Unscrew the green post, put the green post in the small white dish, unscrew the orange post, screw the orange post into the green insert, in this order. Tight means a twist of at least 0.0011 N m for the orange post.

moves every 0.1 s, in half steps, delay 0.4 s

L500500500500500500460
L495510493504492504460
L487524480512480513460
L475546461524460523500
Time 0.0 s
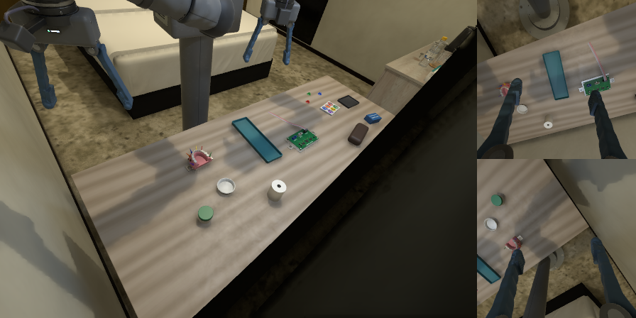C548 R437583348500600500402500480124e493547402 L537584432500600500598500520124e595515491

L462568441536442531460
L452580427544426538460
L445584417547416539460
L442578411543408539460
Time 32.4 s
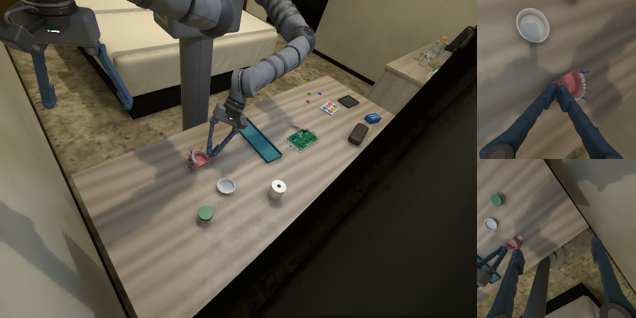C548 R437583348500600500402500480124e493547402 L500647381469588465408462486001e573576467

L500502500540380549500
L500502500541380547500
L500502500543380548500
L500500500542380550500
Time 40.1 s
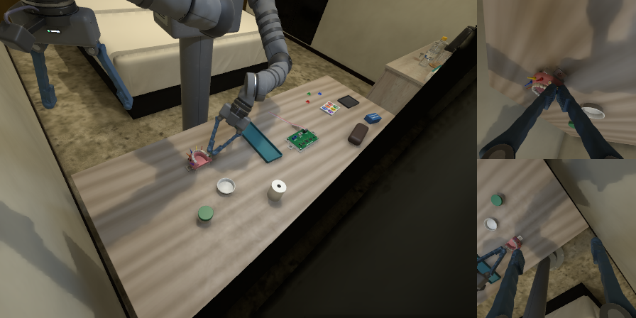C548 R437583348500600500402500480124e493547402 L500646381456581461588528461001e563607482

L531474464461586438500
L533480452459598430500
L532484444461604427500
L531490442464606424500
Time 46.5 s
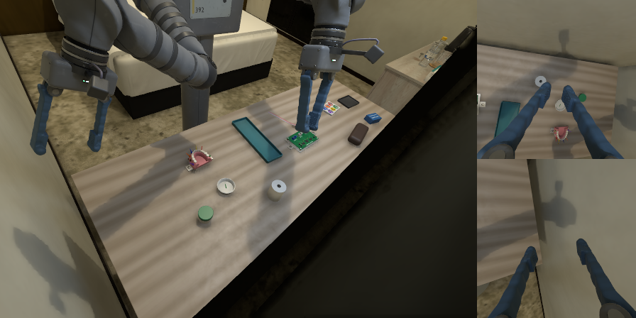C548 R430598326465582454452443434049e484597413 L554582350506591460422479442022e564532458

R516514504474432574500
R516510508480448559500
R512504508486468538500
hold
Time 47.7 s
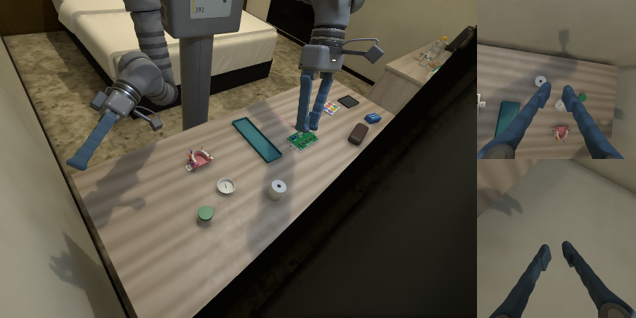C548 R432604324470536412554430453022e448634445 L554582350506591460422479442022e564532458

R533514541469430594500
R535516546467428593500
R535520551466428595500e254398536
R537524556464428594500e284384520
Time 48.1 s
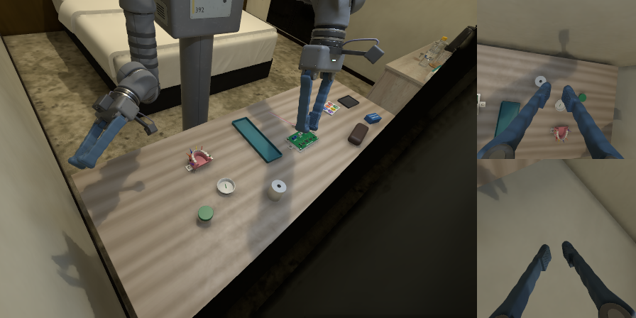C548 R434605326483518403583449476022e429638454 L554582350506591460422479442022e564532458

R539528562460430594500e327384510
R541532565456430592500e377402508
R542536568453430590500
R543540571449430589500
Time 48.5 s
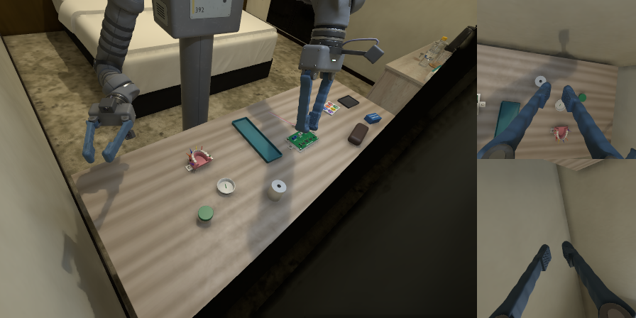C548 R440608335523498403597508523022e380625467 L554582350506591460422479442022e564532458

R545544571446430587500e458456486
R547550572442430585500
R548552571439428581500
R549556571439428581500
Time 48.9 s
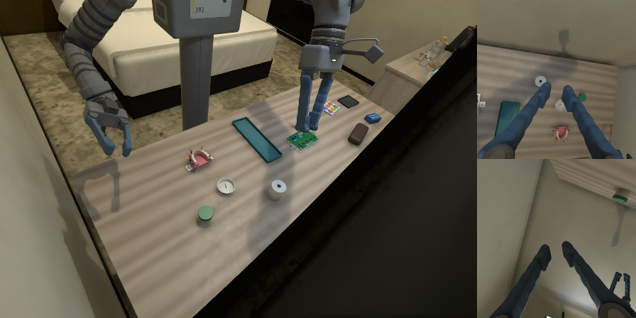C548 R446612345557497418569557545022e365613468 L554582350506591460422479442022e564532458

R552556571438426579500
R555558570438426579500e465430400
R555560570439424577500
R555562570439424577500
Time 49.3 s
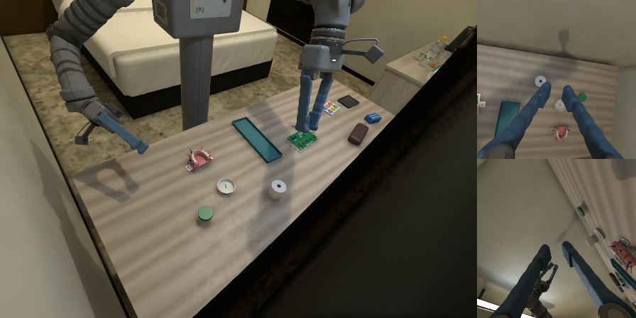C548 R455621357584509446514592536022e359607465 L554582350506591460422479442022e564532458

R550560565443426574500
R541550556451436563500
R530538542462450550500
R516522526476470530500
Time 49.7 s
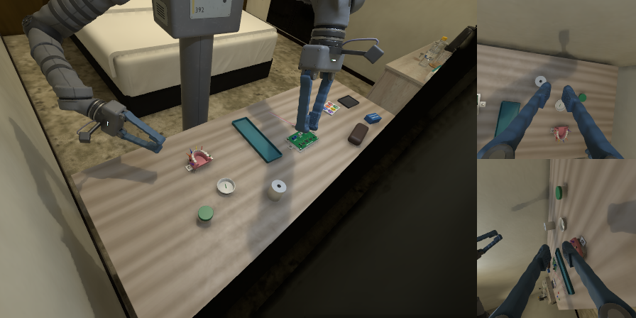C548 R464630369590536477462592496022e353597450 L554582350506591460422479442022e564532458

R508510511
hold
hold
hold
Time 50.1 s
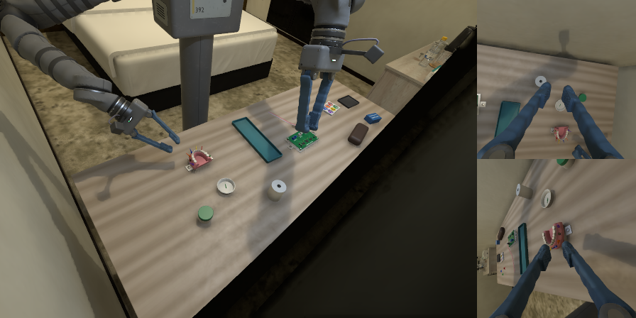C548 R471639378578562494442568455022e352582430 L554582350506591460422479441022e564532458

hold
R504504500528524498492
R509508500555548496500
R512510499577566494500
R512512499583572495500
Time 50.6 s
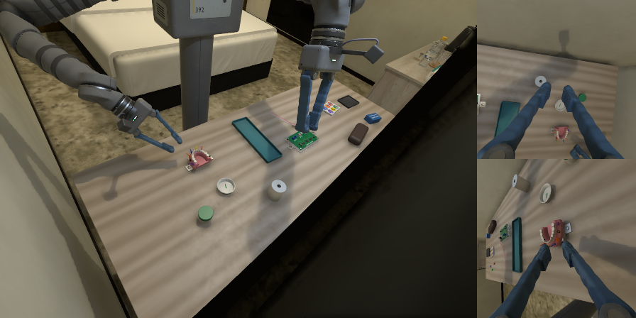C548 R472640379576565495441564451022e353579425 L554582350506591460422479442022e564532458

R512512499586574494500
R513510500586574494500
R513512500586574494500
R513510500586574494500
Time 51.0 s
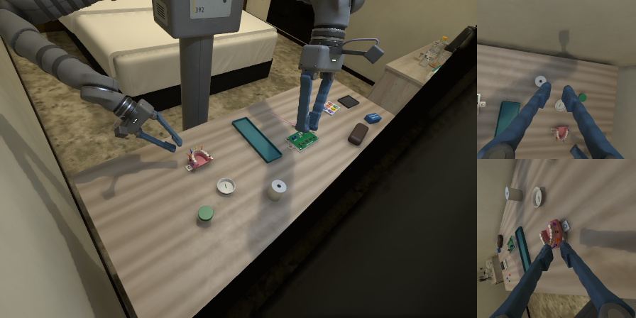C548 R473641379576565495435574482014e354576423 L554582350506591460422479442022e564532458

R512512499585574495500
R512512499585574495500
R512512499586574494500
R512510499581570494500
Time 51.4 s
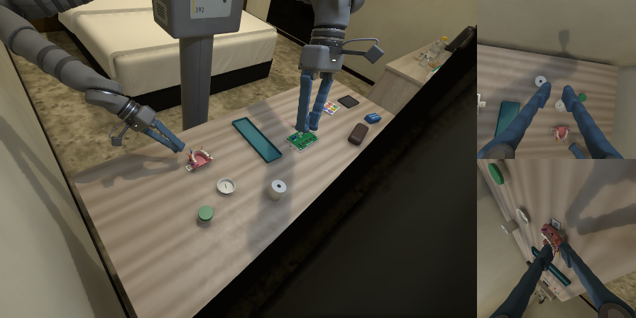C548 R475643379576565495447566554014e356570416 L554582350506591460422479442022e564532458

R509508500558550495500
hold
hold
hold
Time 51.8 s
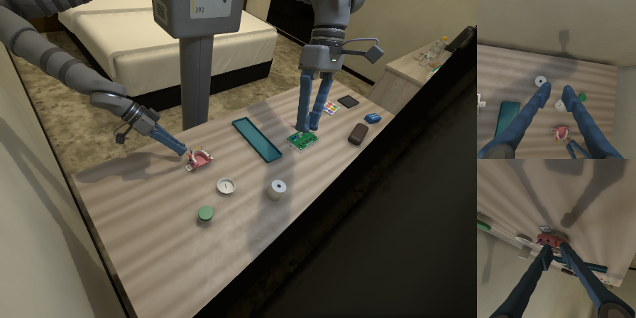C548 R477644379575566495477534591014e358570414 L554582350506591460422479442022e564532458

hold
hold
R497508496501496503494
R496514496502494505500
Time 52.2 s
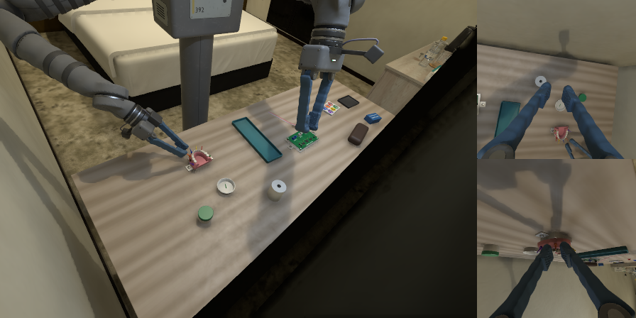C548 R478646379575565495498510599014e358571413 L554582350506591460422479442022e564532458

R501518494
R508516497
R512514499499498502500
R509508500
R504506500
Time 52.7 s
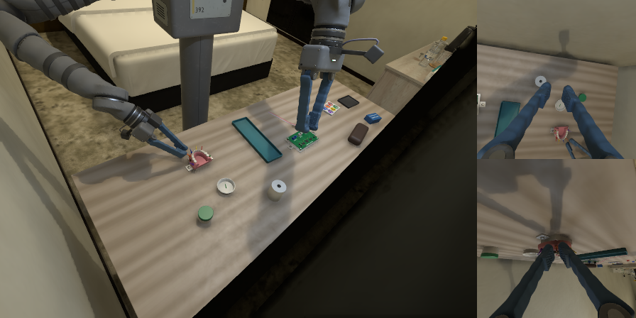C548 R478647378574567497496509599006e359573413 L554582350506591460422479442022e564532458

R503502499500500500493
hold
hold
R500500500
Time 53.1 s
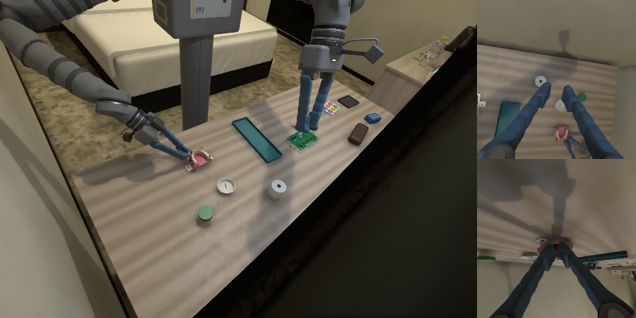C548 R479649378574567497495509599006e360577413 L554582350506591460422479442022e564532458

R500500500496496500500
R499500497468472502500
R500498496436444502500e500516509
R502498492413422504500
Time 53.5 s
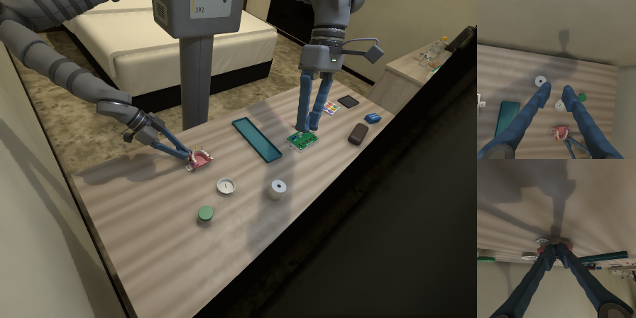C548 R480649378574567497495509599001e361577414 L554582350506591460422479442022e564532458

R502496492406414505500
R504494493404412504500
R505494494403410503500
R504494496403410503500
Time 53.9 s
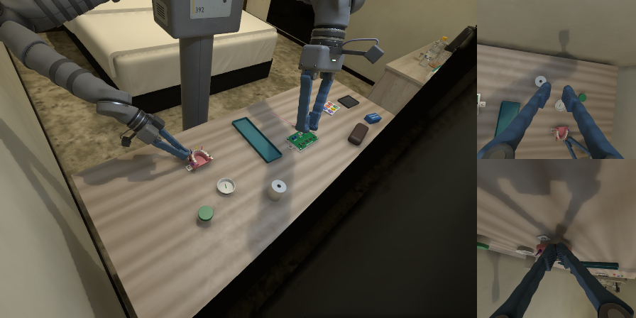C548 R480649377574568497476531592001e361578414 L554582350506591460422479442022e564532458

R506492496401410502500
R505492498400412504500e504520511
R504492500407416503500e504520511
R504494500434440503500
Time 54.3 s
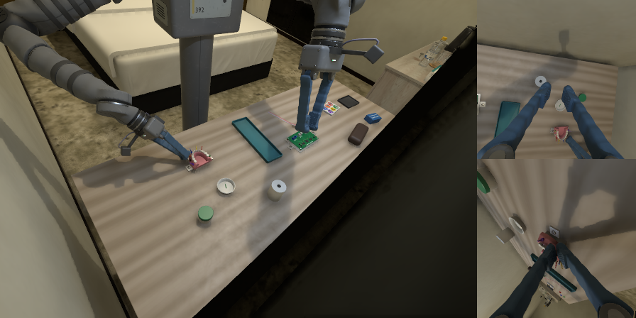C548 R481648376574568498436571530001e361582416 L554582350506591460422479442022e564532458

hold
hold
hold
R501498498498500499500
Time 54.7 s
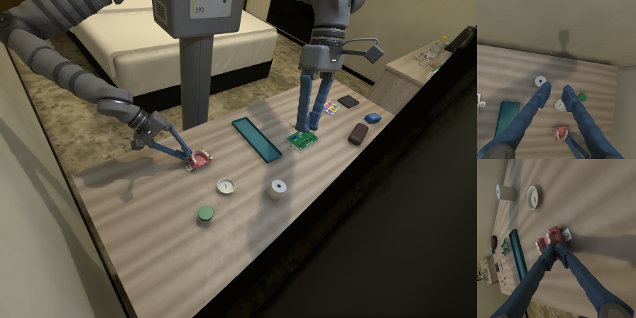C548 R481647376574568497436568465001e362585417 L554582350506591460422479442022e564532458

hold
hold
hold
R498496499
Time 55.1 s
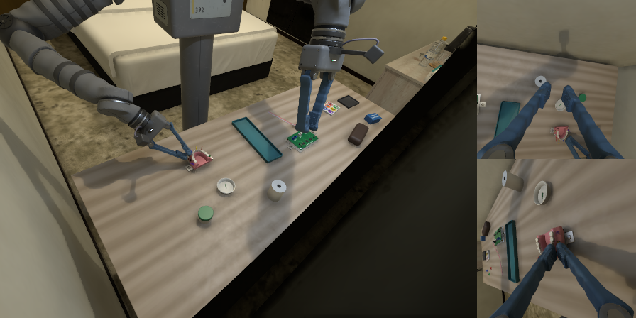C548 R481647376573568497439564453001e362586417 L554582350506591460422479442022e564532458

R496494500501500498510
R496494500500500500506
hold
R497496501502502501500
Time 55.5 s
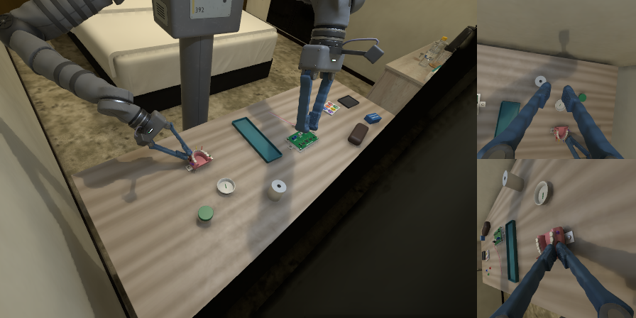C548 R481647376574568497439564453001e362586417 L554582350506591460422479442022e564532458

R499500502
R495496502
R488492501496494500496
R488494505468470502500
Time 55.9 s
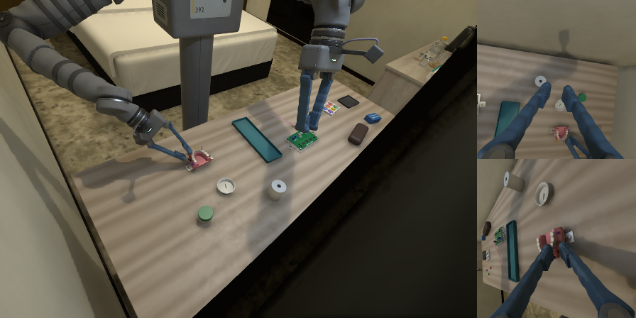C548 R481646376574567497439564453012e361585417 L554582350506591460422479442022e564532458

R493498510436442502500
R496504513413422504500
R496508509404412504500e498524521
R494512504402410505500
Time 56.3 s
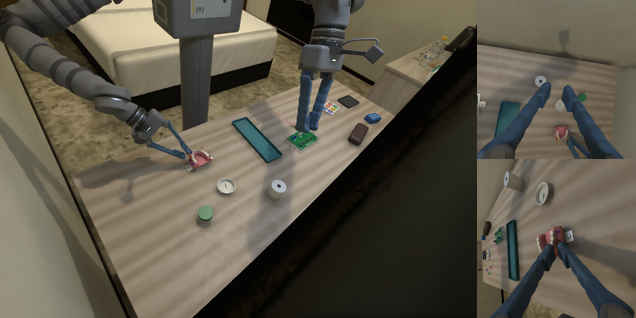C548 R480646376574568497440563451006e361583417 L554582350506591460422479442022e564532458

R494514499406414505500
R501516498434438503500
R508516497463466502500
R510512498
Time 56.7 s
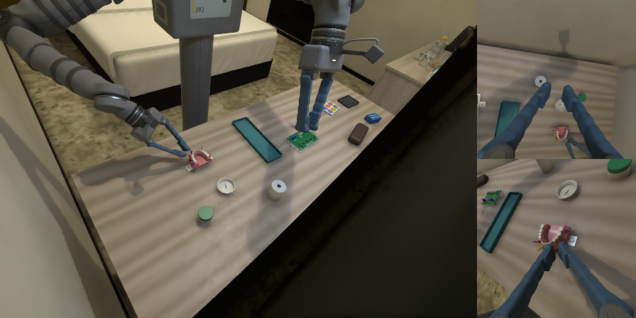C548 R479646378574567497478520405006e359586421 L554582350506591460422479442022e564532458

R506506501496498500494
hold
hold
hold
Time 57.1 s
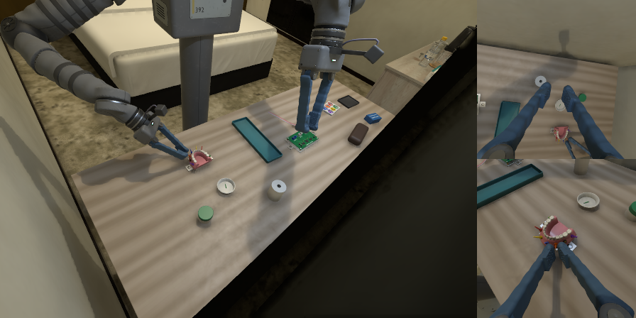C548 R479649378574567497505491401006e360589422 L554582350506591460422479442022e564532458

hold
hold
R500500500496496500500
R499498497470470501500
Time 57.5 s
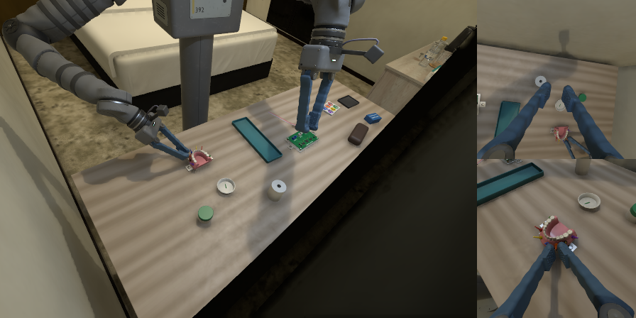C548 R480649378574567497505490401001e361590422 L554582350506591460422479442022e564532458

R501498494438442503500
R502496492416422503500e507518508
R502496492404414504500
R504494493403412503500
